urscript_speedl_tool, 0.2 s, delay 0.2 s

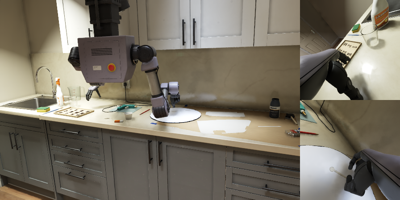R 164 490 1814, 8 99 12, 5 -13 99, 7, tips 16 31 108, 22 62 109, 5 44 74, -11 40 66, -27 38 59. L -526 444 2084, 2 100 8, 85 -6 53, 96, tips 15 12 123, 26 -105 124, 5 -106 125, -16 -106 122, -40 -102 103. Base. Camera 536, -1 23 97, 100 5 0

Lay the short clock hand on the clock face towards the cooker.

speedl(in_tool([0.011, -0.039, -0.092, -0.54, -0.29, -0.51]), a=5) # right
rq_move(235) # right
set_thumb([0.000, 0.000, 0.000]) # right
set_index([0.000, 0.000, 0.000]) # right
set_middle([0.000, 0.000, 0.000]) # right
set_ring([0.000, 0.000, 0.000]) # right
set_little([0.000, 0.000, 0.000]) # right
speedl(in_tool([0.000, 0.000, 0.000, 0.00, 0.00, 0.00]), a=5) # left
rq_move(0) # left
set_thumb([0.000, 0.000, 0.000]) # left
set_index([0.000, 0.000, 0.000]) # left
set_middle([0.000, 0.000, 0.000]) # left
set_ring([0.000, 0.000, 0.000]) # left
set_little([0.000, 0.000, 0.000]) # left
set_base([0.000, 0.000, 0.00])
